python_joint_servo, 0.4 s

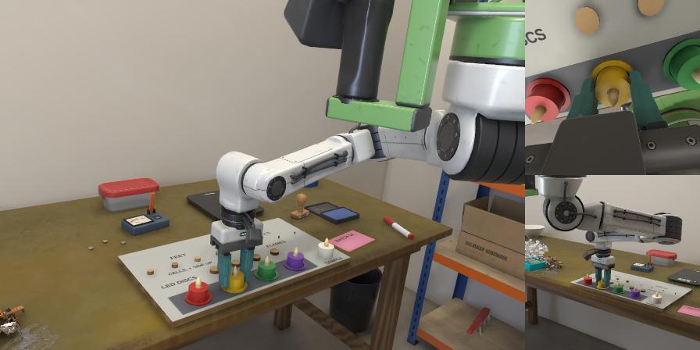R joints 53 80 -110 130 69 -82 100, 730 31 778, 0 0 -100, -34 -94 0, 39. Torso joints 339. Camera 247 626 1234, 56 -77 -29, -79 -60 7
arm.servo_j([0.927, 1.402, -1.921, 2.270, 1.213, -1.423, 1.748])
arm.gripper.move(0.039)
torso.move(0.339)

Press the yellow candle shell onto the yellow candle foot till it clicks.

arm.servo_j([0.928, 1.407, -1.913, 2.275, 1.219, -1.426, 1.749])
arm.gripper.move(0.052)
